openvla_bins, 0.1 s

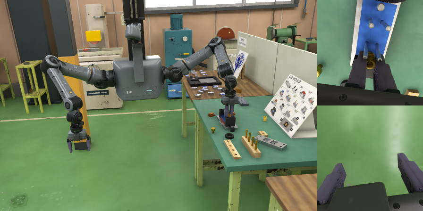R -465 260 1580, 4 93 36, -99 9 -11, 94. L 441 54 1668, 5 93 36, 100 -6 4, 18. Base. Camera 1574, -4 -93 -36

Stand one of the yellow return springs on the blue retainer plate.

128 128 128 128 128 128 255 128 131 129 128 128 128 1 128 128 128
